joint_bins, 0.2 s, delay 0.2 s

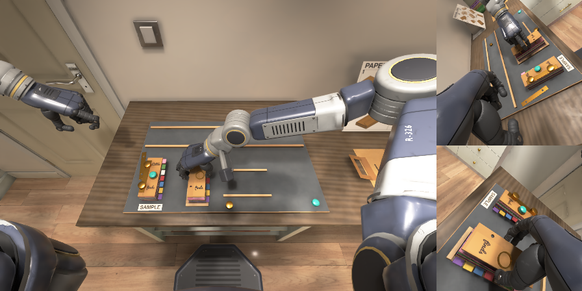R joints 18 96 -112 102 102 -31 -15, 361 69 964, -1 0 -100, 0 100 0, 49, tips 15 14 124, 24 78 125, 6 78 125, -10 42 57, -22 41 52. L joints 71 80 -61 74 110 -108 -74, 431 378 1102, 0 0 -100, -9 100 0, 26, tips 16 -19 106, 16 -75 108, 6 -44 74, -10 -40 66, -22 -39 59. Torso joints 627. Base. Head 0 54. Camera 107 1 1479, 58 0 -81, 0 -100 0

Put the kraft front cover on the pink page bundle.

128 127 127 127 127 129 128 91 128 128 128 128 128 128 128 128 128 128 128 128 128 128 128 128 128 128 128 128 128 128 68 128 128 128 128 128 128 128 128 128 128 128 128 128 128 128 128 128 128 128 128 128
